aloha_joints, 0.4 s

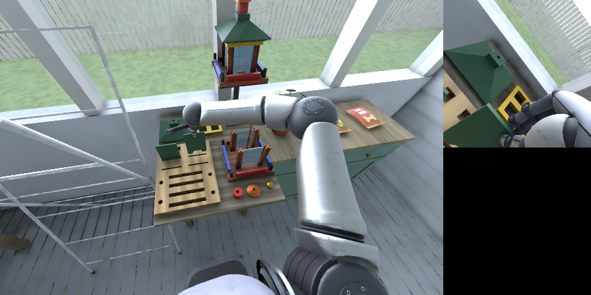R joints 109 27 63 91 -111 -58 76, 595 -36 962, 0 0 -100, 100 -4 0, 0, tips 13 35 104, 19 46 105, 6 46 105, -8 34 50. Torso joints 774. Base. Head -15 51. Camera 125 -21 1441, 61 -17 -78, -27 -96 0
[1.902, 0.478, 1.099, 1.589, -1.932, -1.007, 1.323, 0.00, 0.013, 0.035, 0.104, 0.019, 0.046, 0.105, 0.006, 0.046, 0.105, -0.008, 0.034, 0.050, 0.774, 0.000, 0.000, 0.000, -0.269, 0.890]

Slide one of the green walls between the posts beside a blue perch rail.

[1.971, 0.649, 1.201, 1.549, -1.675, -0.934, 0.735, 0.01, 0.019, 0.071, 0.080, 0.015, 0.026, 0.095, 0.003, 0.028, 0.093, -0.008, 0.034, 0.048, 0.773, 0.000, 0.000, 0.000, -0.268, 0.890]
